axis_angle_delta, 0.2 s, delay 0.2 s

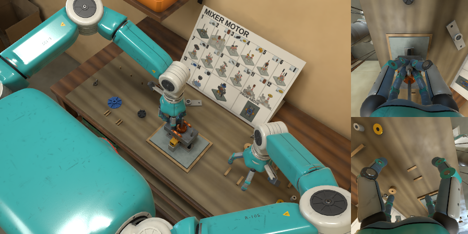R 439 -309 120, 1 0 -100, -26 96 0, 114, tips 0 -64 123, 64 0 123, 0 64 123, -63 0 123. L 414 -10 129, 0 -1 -100, 70 71 0, 9, tips 0 10 124, 11 0 124, 0 -12 123, -12 0 123. Base. Camera -55 -352 1034, 45 31 -84, 64 -77 6

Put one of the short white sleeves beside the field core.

right position: 0.0 0.0 0.0; gripper: 11.4; thumb: 0.0 0.0 0.0; index: 0.0 0.0 -0.1; middle: 0.0 -0.1 0.0; ring: -0.1 0.0 0.0
left position: 0.0 0.0 0.0; gripper: 2.2; thumb: 0.0 1.0 -0.1; index: 1.0 0.0 -0.1; middle: 0.0 -1.0 0.0; ring: -0.9 0.0 -0.1
